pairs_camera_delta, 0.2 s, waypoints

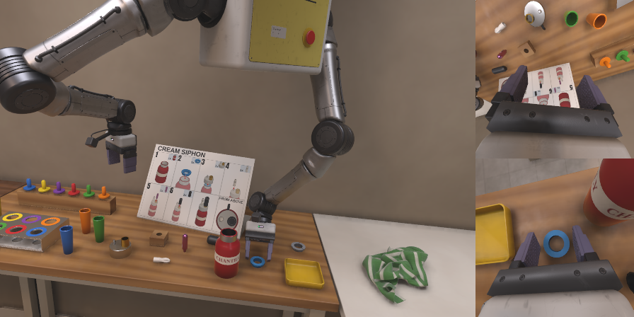R 65 308 980, -12 87 -47, -99 -10 7, 58. L -372 18 994, -8 94 33, -75 -27 60, 86. Base. Camera 606, 7 -95 -29

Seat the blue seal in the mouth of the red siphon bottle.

R: position x=+0 y=+6 z=+2 rotation rx=+0.1 ry=+0.0 rz=+0.0 | L: position x=+0 y=+0 z=+0
